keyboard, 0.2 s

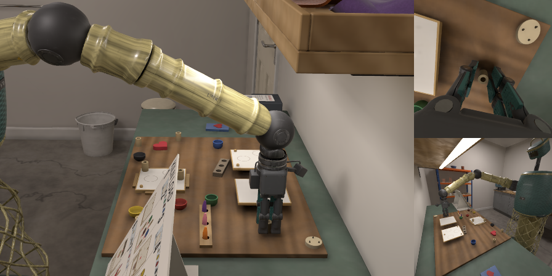R 156 620 1005, 1 100 0, 1 0 -100, 32. Base. Camera 660, 1 38 93, 100 -2 0

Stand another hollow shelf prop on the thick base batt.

> x20
